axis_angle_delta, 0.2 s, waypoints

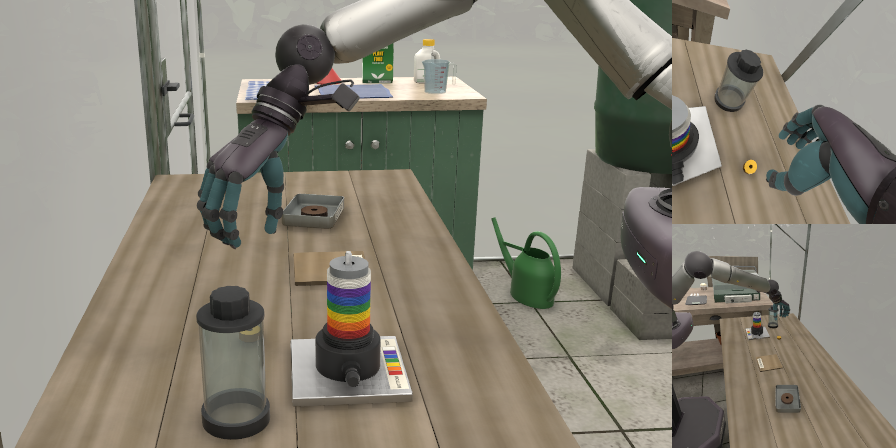R 651 139 160, -1 0 -100, 60 80 0, 47, tips 15 16 125, 21 78 126, 4 78 125, -12 78 122, -28 80 109. Base. Camera 424 1017 499, 13 -93 -35, -99 -13 0

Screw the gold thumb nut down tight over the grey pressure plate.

position: 0.6 -0.2 -5.1; rotation: 0.01 -0.05 1.00 8.8; gripper: 4.6; thumb: 0.0 0.0 0.0; index: 0.0 0.0 0.0; middle: 0.0 0.0 0.0; ring: 0.0 0.0 -0.1; little: 0.0 0.0 0.0
base: 0.0 0.0 0.0
